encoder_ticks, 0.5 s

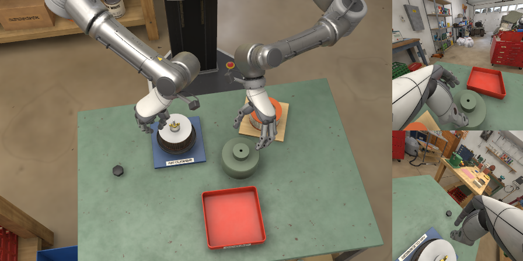R joints 112 47 -111 83 -89 92 -52, 655 -217 184, 0 0 -100, 23 -97 0, 5, tips 16 35 134, 17 65 135, 7 47 80, -11 44 71. L joints 71 43 -56 99 -140 83 -69, 708 50 142, 29 -41 -86, -82 -57 0, 79, tips 11 -4 134, 25 -99 136, 7 -99 136, -12 -99 131. Torso joints 692. Base. Camera 1233 -157 1236, -46 5 -89, 17 98 -4
3319,2584,784,2996,1037,3091,1456,5,16,35,134,17,65,135,7,47,80,-11,44,71,2860,2535,1413,3178,456,2992,1264,79,11,-4,134,25,-99,136,7,-99,136,-12,-99,131,692,0,0,2048

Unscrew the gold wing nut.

3325,2527,807,3029,1066,3118,1540,5,16,35,135,17,65,136,7,47,80,-11,44,71,2796,2642,1441,3270,509,2849,1191,104,8,17,129,25,-120,131,7,-121,131,-12,-120,128,692,0,0,2047
